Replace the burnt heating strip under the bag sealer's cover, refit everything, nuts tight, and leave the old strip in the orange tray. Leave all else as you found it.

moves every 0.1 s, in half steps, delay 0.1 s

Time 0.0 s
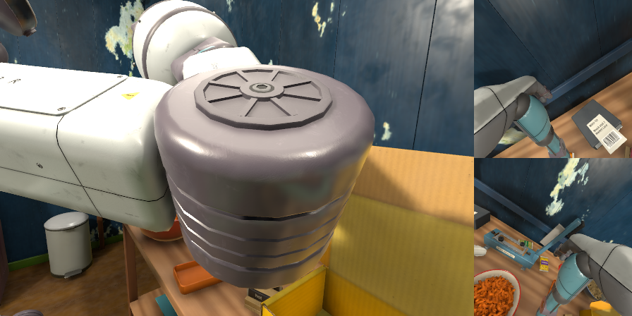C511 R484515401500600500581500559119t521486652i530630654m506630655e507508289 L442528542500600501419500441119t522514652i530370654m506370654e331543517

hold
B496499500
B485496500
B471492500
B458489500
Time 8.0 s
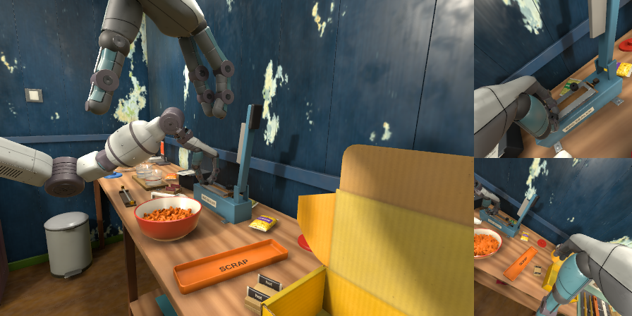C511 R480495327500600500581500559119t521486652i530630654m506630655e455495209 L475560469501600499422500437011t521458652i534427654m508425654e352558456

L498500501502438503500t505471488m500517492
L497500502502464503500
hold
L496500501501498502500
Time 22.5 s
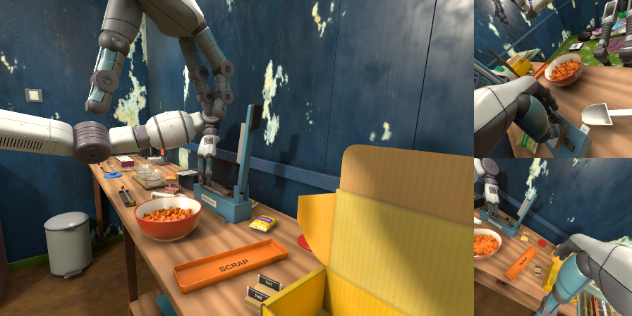C511 R480495327500600500581500559119t521486652i530630654m506630655e455495209 L474560470500600500489500599030t521468653i534417654m509417655e378526455

hold
hold
L503500500
hold
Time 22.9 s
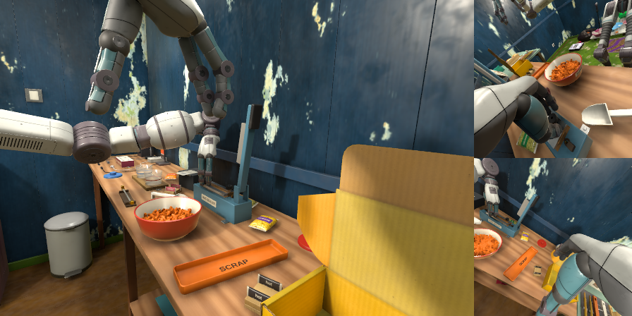C511 R480495327500600500581500559119t521486652i530630654m506630655e455495209 L475560470500600500489500599030t521468653i534417654m509417655e378525455

hold
hold
Lt500498500i500501500m500503499
Lt500494500i500505500m500507499
Lt500491500i500508500m500510500
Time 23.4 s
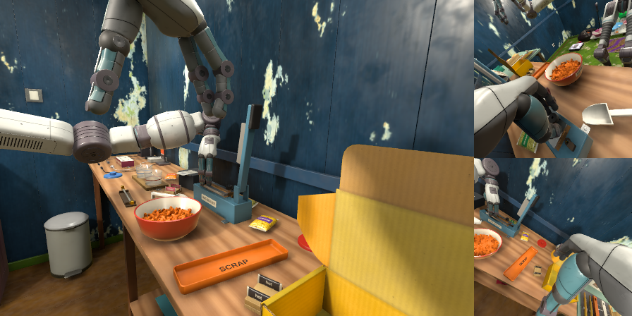C511 R480495327500600500581500559119t521486652i530630654m506630655e455495209 L475560470500600500489500599028t521467653i534417654m509419654e378525455

Lt500490500i500510500m500505500
Lt500500499i500499500m500500499
Lt500495498i499498499m499502498
Lt501494497i499499499m499504498
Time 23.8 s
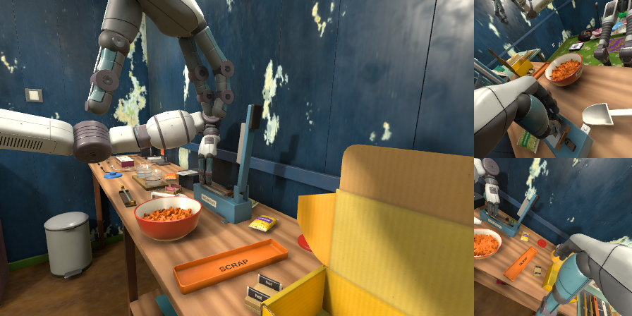C511 R480495327500600500581500559119t521486652i530630654m506630655e455495209 L475559470500600500489500599018t521461653i534424654m509422654e378525455

Lt501492498i499503499m500505498
hold
Lt500494499
L499498498500492500500t500492498m500506498
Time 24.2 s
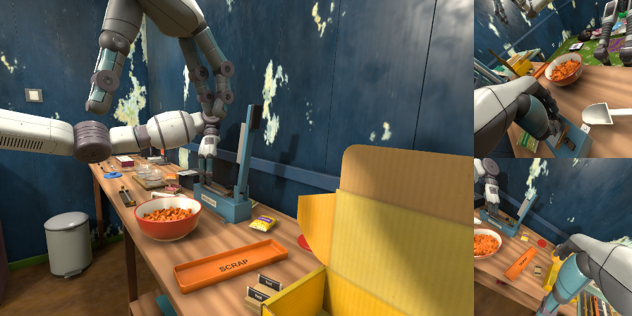C511 R480495327500600500581500559119t521486652i530630654m506630655e455495209 L475560470500600500489500599016t522460652i533425653m509423654e378525455

L499498498500468500500t501490497i500502500
L500500500500442500500t501488497i500503500m499507498
L498500501500418500500t501486496i500504499
L497500500499402498500t501485495i499505498m499509496
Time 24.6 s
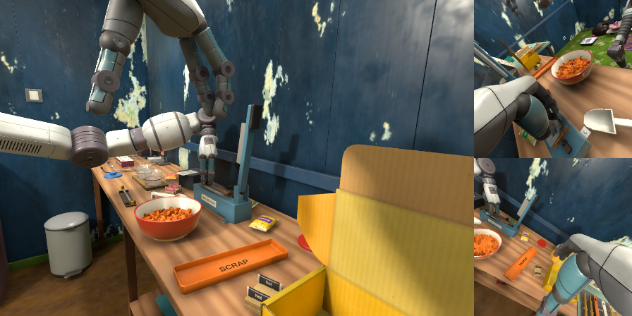C511 R480495327500600500581500559119t521486652i530630654m506630655e455495209 L475560470499600501460499592014t522459652i533425654m509424654e368536459

L499500498499396498500t501483495i499506498m500510496e405576525
L499500498499396498500e426576503
L499500498499398498500t500483494i499507498m499510496e448576485
L500500500499398498500m499511496
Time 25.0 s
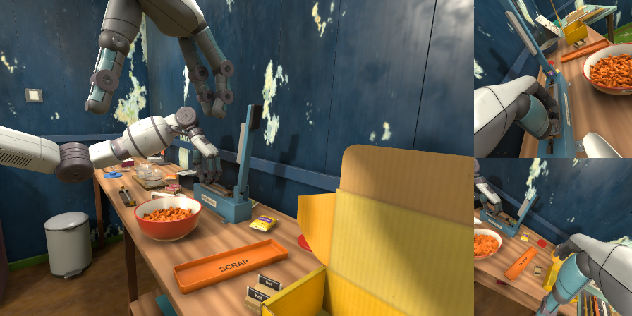C511 R480495327500600500581500559119t521486652i530630654m506630655e455495209 L475560470499600500408499540013t522458652i533425654m509424654e353552461

L500500500502398499500
L502500499502398499500
L502500499503396500500
L502500499501396502500
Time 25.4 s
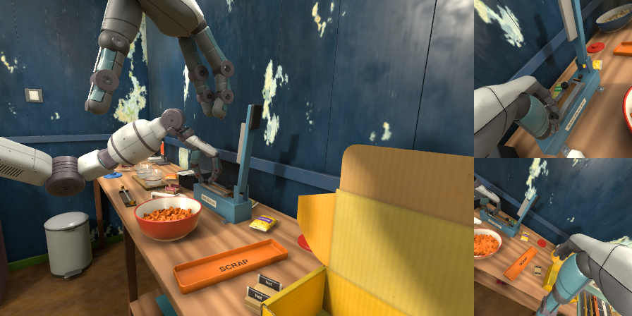C511 R480495327500600500581500559119t521486652i530630654m506630655e455495209 L475560470500600499406500466013t522458652i533425654m509424654e351559456

L502498499501410502500e544502472
L501498502503428500500
L501496502504458502500
L500496500502484503500
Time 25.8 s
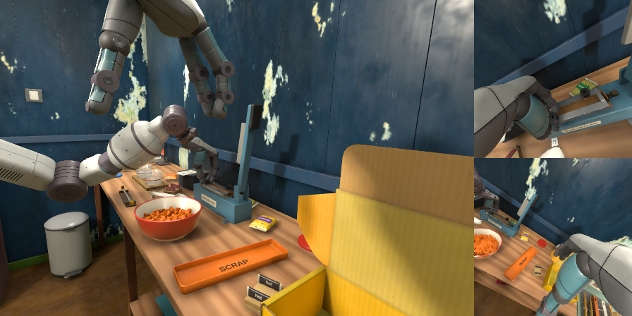C511 R480495327500600500581500559119t521486652i530630654m506630655e455495209 L475559470501600499442500419013t522458652i533425654m509424654e359560451

Lt500485496m500509496
Lt499489497i499504499m500507497
hold
hold
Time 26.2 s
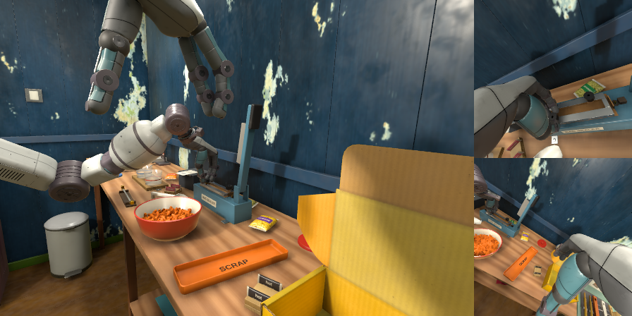C511 R480495327500600500581500559119t521486652i530630654m506630655e455495209 L475558470500600500444500417014t522459653i533425654m509424654e360559451

hold
hold
L497500502
hold
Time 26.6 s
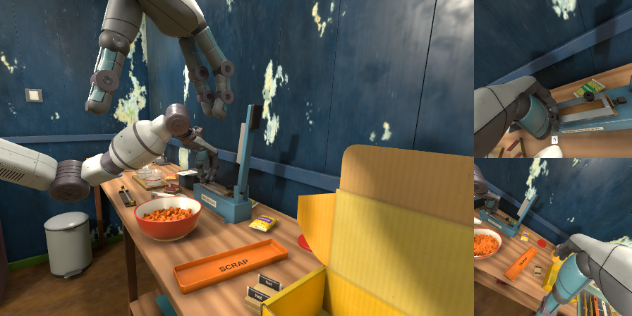C511 R480495327500600500581500559119t521486652i530630654m506630655e455495209 L475558470500600500444500417014t522459652i533425654m509424655e359559451

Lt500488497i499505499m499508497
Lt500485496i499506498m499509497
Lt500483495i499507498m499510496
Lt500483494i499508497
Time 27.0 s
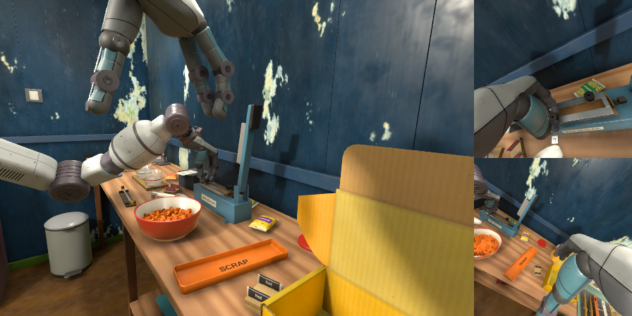C511 R480495327500600500581500559119t521486652i530630654m506630655e455495209 L475558470500600500444500417013t522459653i533426654m509424655e359559451

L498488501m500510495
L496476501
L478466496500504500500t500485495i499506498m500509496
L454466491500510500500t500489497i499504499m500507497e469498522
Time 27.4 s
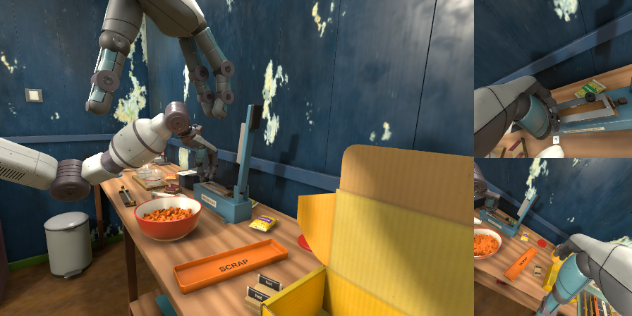C511 R480495327500600500581500559119t521486652i530630654m506630655e455495209 L474555470500600500444500417012t521458652i534426653m509425654e359558452

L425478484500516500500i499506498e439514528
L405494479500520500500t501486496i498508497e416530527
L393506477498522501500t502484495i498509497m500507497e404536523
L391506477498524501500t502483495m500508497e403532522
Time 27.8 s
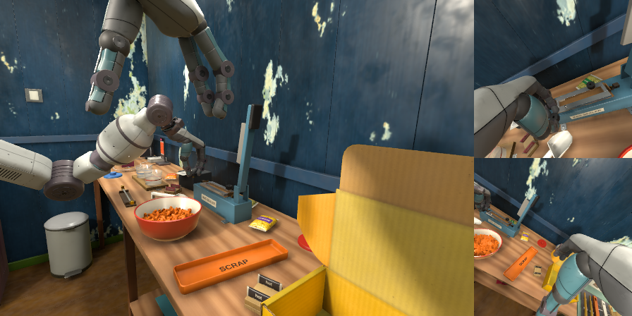C511 R480495327500600500581500559119t521486652i530630654m506630655e455495209 L457552466501600501434501424013t520459652i534425654m509426654e343563458

L392508475498524501500e401528519
L395512476497522502500i498509497
L410534480497520502500
L428564485498516501500
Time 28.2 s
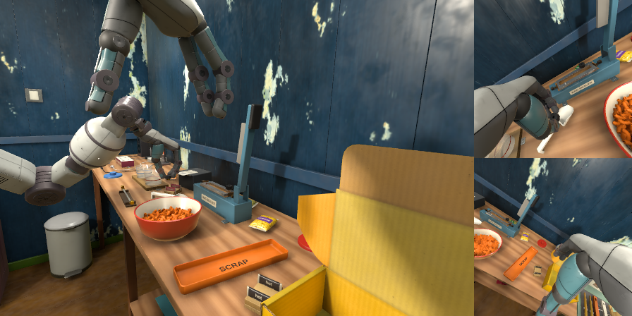C511 R480495327500600500581500559119t521486652i530630654m506630655e455495209 L435554461501600501423501436012t520458652i533425654m509426654e322569461

L460588492
L486596498t503485495m499506497
L499584498t502489497i499507498m499504498
L499564498
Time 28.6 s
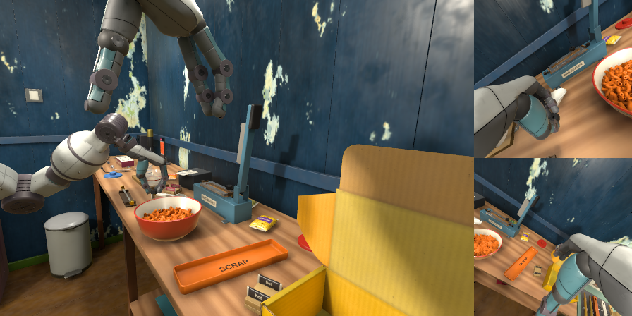C511 R480495327500600500581500559119t521486652i530630654m506630655e455495209 L428572460500600500420500441013t521458652i533425654m509426654e308577456

L500540500
L500524500
L500512500
hold
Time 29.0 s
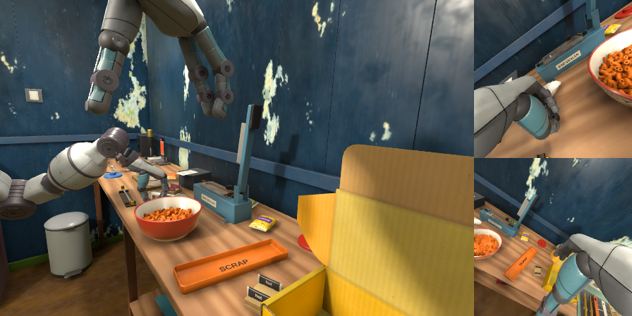C511 R480495327500600500581500559119t521486652i530630654m506630655e455495209 L428579459500600500420500441013t521459653i534425654m508426653e306579455

Lt502486496i498509497m500505499
Lt502484495i498510496m500506498
Lt502486496i498508497m500505498
Lt501495498i499503499m500502499
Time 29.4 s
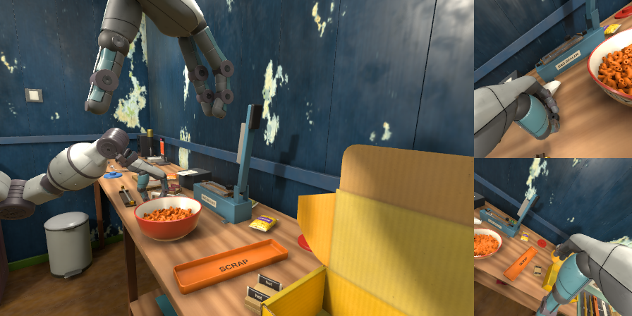C511 R480495327500600500581500559119t521486652i530630654m506630655e455495209 L428579459500600500420501441012t521459653i534425653m508426653e306579455

Lt500501500i500499500m500499500
hold
Li500499500m500499500
Lt500501500i500499500m500498500
Lt500503500i500497500m500496500
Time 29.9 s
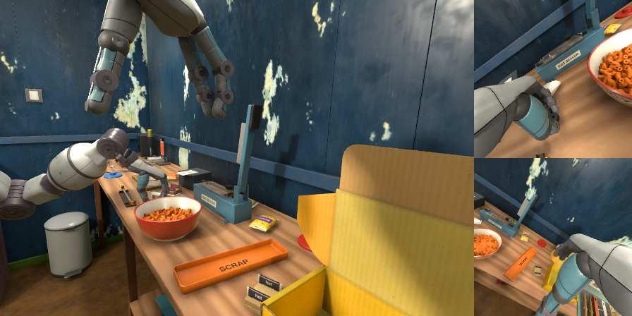C511 R480495327500600500581500559119t521486652i530630654m506630655e455495209 L428579459500600500420501441016t521460653i534423654m508425653e305579454

Lt500508500i500492501m500491501
Li500490501m501489501
Li500492501m501490502
Li499495500
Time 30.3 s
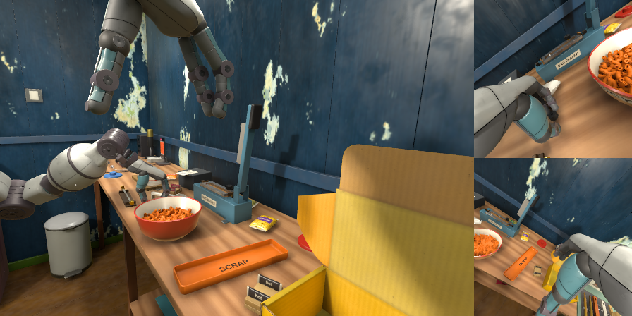C511 R480495327500600500581500559119t521486652i530630654m506630655e455495209 L428580460500600500420500441032t521467653i534414654m509415654e305579454

Lt501501501m500500501
L500498500i500501500m500503500
L500484500i500504500
L500466500t500496499i500501500m500502499
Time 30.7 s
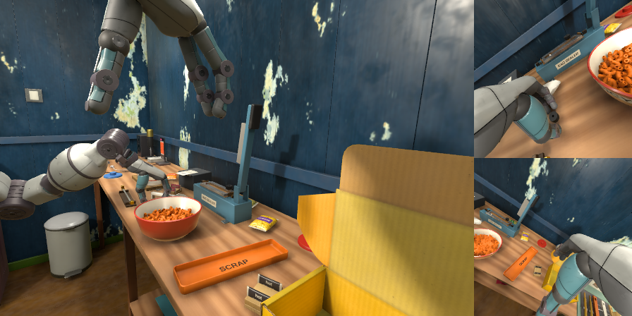C511 R480495327500600500581500559119t521486652i530630654m506630655e455495209 L428580459500600500420500441035t521469653i533412655m509414655e306579455

L500438500t500500499i500503500m500501500e526474523
L502414499498502501500t500501500
L510394500500508500500
L522394499500518500500
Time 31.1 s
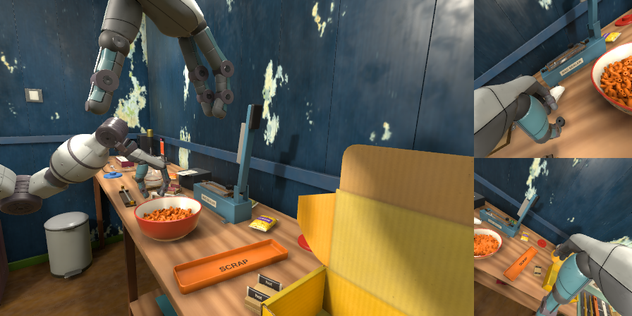C511 R480495327500600500581500559119t521486652i530630654m506630655e455495209 L428565459500600500419500441032t521468653i533415655m509415655e314572460

L555424498500542500500
L588462497500566500500
L608488497500578500500
L613498497499582498500
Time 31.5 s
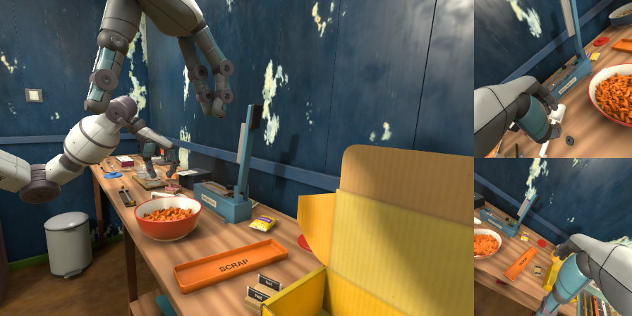C511 R480495327500600500581500559119t521486652i530630654m506630655e455495209 L441551459500600501404500473033t521469653i533416655m509416655e328563464

L613502497499584498500
L611504495499584498500
L611504495498582497500
L611504495498580497500
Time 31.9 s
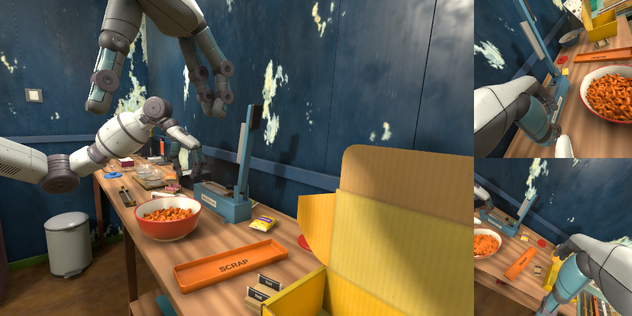C511 R480495327500600500581500559119t521486652i530630654m506630655e455495209 L465551458499600500406499534033t521469653i533416655m509416655e350552462

L600502496500574497500
L588500497500566497500
L577502495500560497500
L561508496502552499500e586412462
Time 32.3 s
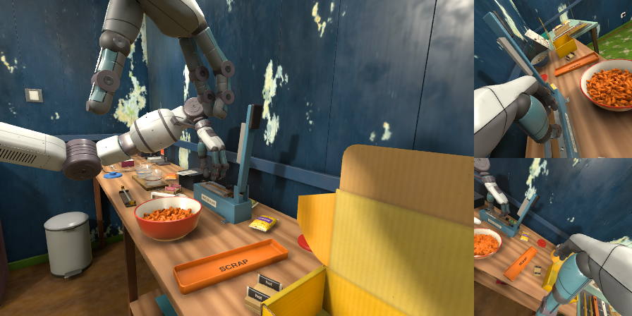C511 R480495327500600500581500559119t521486652i530630654m506630655e456495209 L486551457500600499436501577033t521469653i533416655m509416655e375534454

L546514499503544498500e571414469
L538516502503540498500
L530522501502538499500
L516534498502536499500
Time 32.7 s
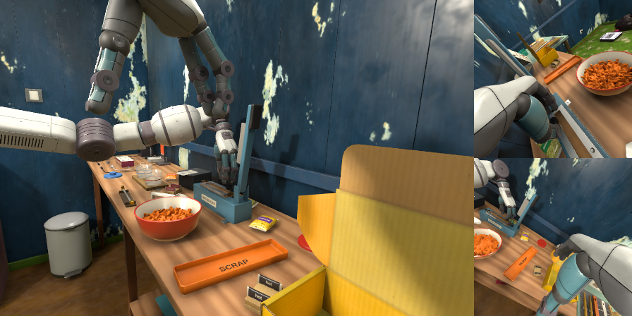C511 R480495327500600500581500559119t521486652i530630654m506630655e455495209 L495554457500600499465501594033t521469653i533416655m509416655e391516444

L504538499503528500500
L498530501
L498514501
hold
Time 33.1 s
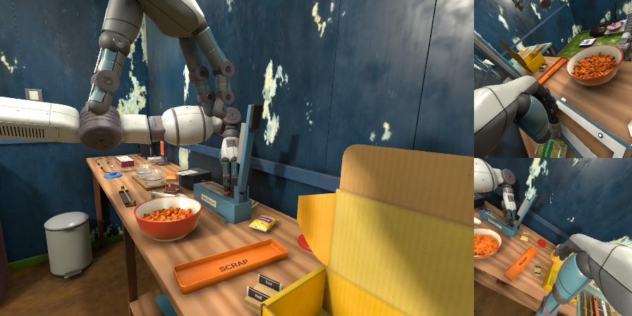C511 R480495327500600500581500559119t521486652i530630654m506630655e455495209 L497560457500600500481500598032t521469653i533416654m509416655e397511438

L500504500500500500500
Li501499500
hold
L500502500t500497500i500503500m500504500
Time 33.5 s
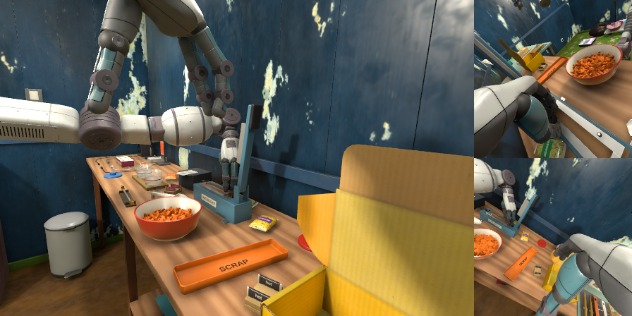C511 R480495327500600500581500559119t521486652i530630654m506630655e455495209 L497560457500600500481500598032t522469653i534416654m509416655e397511438

L500498500t500493500i500506500m500507500
Lt500490500i500509500m500510500
L500498500t500489500i500510500m500505500
L500500500500488500500t500497498i499501499m500503498
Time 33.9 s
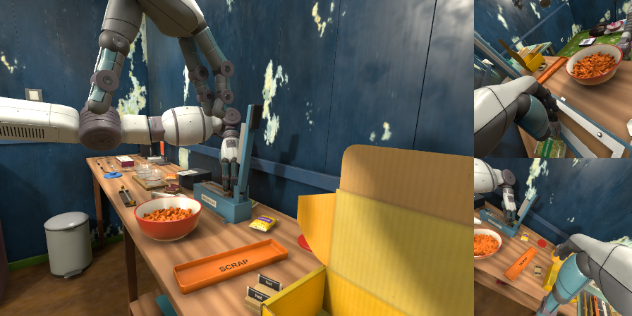C511 R480495327500600500581500559119t521486652i530630654m506630655e455495209 L497560457500600500481500598018t522461653i534424655m509422655e397511438

L500500503500468500500t501485494i499504497m499508495
L500500503500452500500t502479492i499505497m499511495
L498498501499434498500t502477492i499508498m499512495
L498496501499422498500t502475491i498510497m499515494
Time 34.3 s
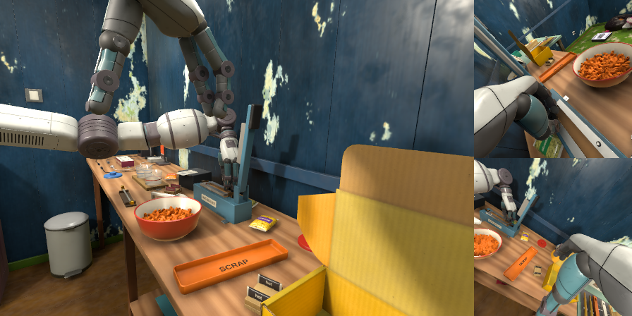C511 R480495327500600500581500559119t521486652i530630654m506630655e455495209 L497560457499600501456499590013t523458652i533426653m509422654e385526448

L499496498499412498500t501474489i498511496m499516493
L500498500499406498500e431588519
L498496501499404498500t500472489i498514495m500518492
L500496503499402498500
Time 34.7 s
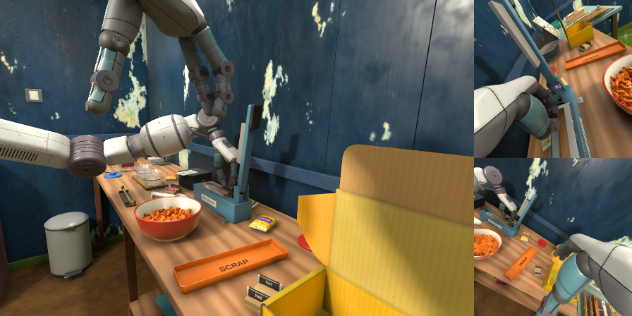C511 R480495327500600500581500559119t521486652i530630654m506630655e455495209 L497561456499600500411499545011t525456652i533426653m508423654e371544453

L500496503500410497500
L498496504502424499500
L498498504502448499500
L498498504500474500500t498473489
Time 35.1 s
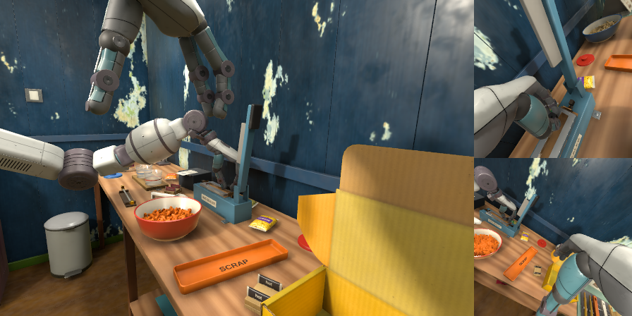C511 R480495327500600500581500559119t521486652i530630654m506630655e455495209 L497560456500600500401500487011t525456652i534427653m509422654e367550452

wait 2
Lt498480492i498511496m499514494
Lt499493498i499504499m500505499
Lt500501500i500499500m500499500
hold
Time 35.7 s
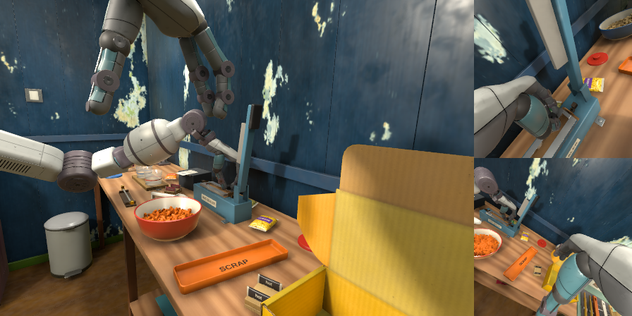C511 R480495327500600500581500559119t521486652i530630654m506630655e455495209 L497560456500600500402500480013t525457652i534425654m509422655e367551452

Lm500500499
Lt499501500i500500499m500500499
Lt499503500i499499500m500498500
Lt498509500i499494500m500495500
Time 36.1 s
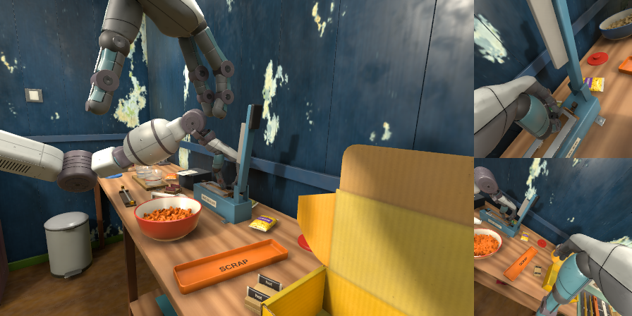C511 R480495327500600500581500559119t521486652i530630654m506630655e455495209 L497560456500600500402500480018t525459652i534422654m509419655e366551452

Lt497508501i499493501m500495500
Li500493501m500498500
L503500500i500497501m500501500
L514498502t499501500i500501500
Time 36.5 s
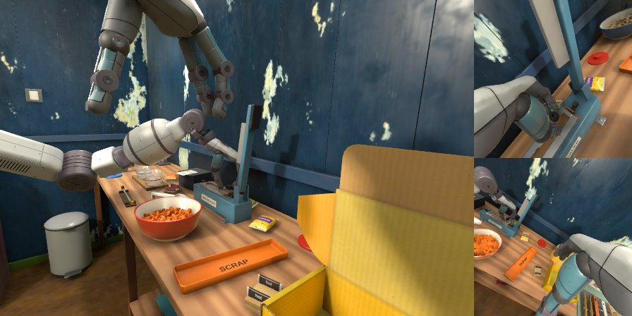C511 R480495327500600500581500559119t521486652i530630654m506630655e455495209 L496560457500600500402500480032t522467653i533415655m509415655e366550452

L522498504
L521500495
L515500487
L514500485
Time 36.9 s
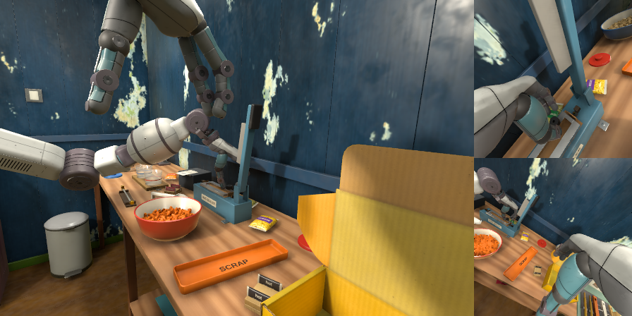C511 R480495327500600500581500559119t521486652i530630654m506630655e455495209 L500560456500600500402500480034t521471653i533416655m509416655e370549450

L518502487t500495500
L520502493
L522502499t500493499
L522502507t499492499
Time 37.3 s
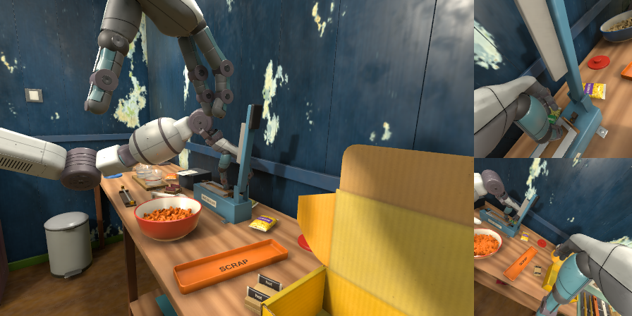C511 R480495327500600500581500559119t521486652i530630654m506630655e455495209 L504560454500600499402500480036t524473654i533416655m509416655e373547448

L521502512t497490498
L515502521
L509502523t495495499
L501502526t493499499
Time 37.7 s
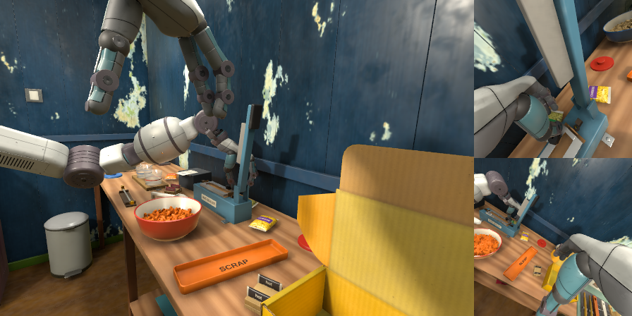C511 R480495327500600500581500559119t521486652i530630654m506630655e455495209 L508560457500600499402500480024t524461652i533416655m509416655e376545447

L496502525t494503500
L489502522t495505501
L484502519t496508501
L479502512t498510502
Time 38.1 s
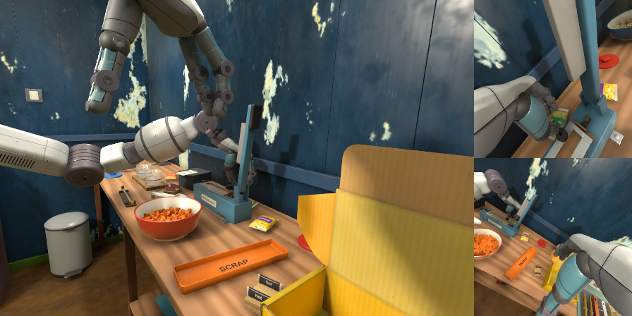C511 R480495327500600500581500559119t521486652i530630654m506630655e455495209 L506560461500600500402500480023t519460652i533416655m509416655e374545449

L477502506t500510502
L477502499t501510502
L478502493t503508502
L481502487t504507501
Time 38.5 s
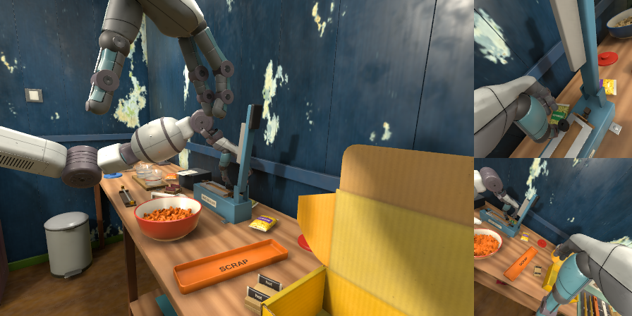C511 R480495327500600500581500559119t521486652i530630654m506630655e455495209 L502560462500600500402500480032t517469653i533416655m509416655e371547451

L486500483t504504501
L493500480t504502500
L496500481t503499500
L487500485t501496499
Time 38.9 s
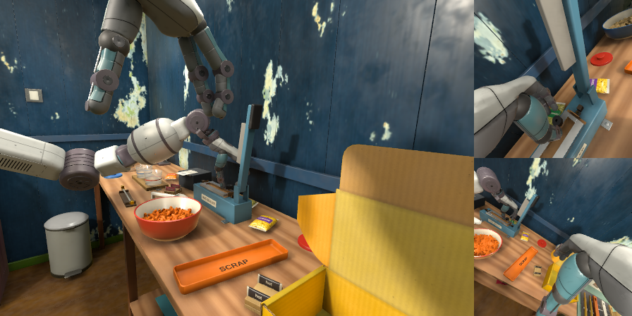C511 R480495327500600500581500559119t521486652i530630654m506630655e455495209 L500560458500600500402500480036t522473654i533416655m509416655e369549451

L477500492t499495499
L482502498
hold
Lt500499500
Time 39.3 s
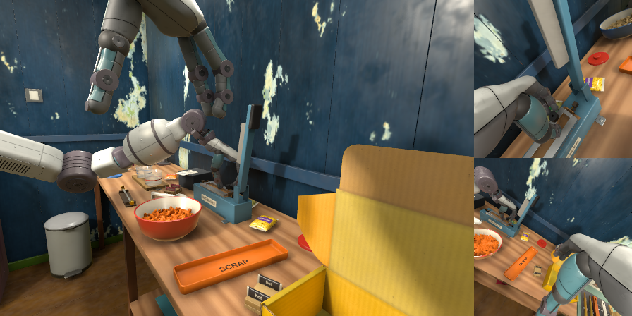C511 R480495327500600500581500559119t521486652i530630654m506630655e455495209 L496560457500600500402500480031t521468653i533416655m509416655e367551452

hold
hold
hold
L512498504
L524498503500504500500
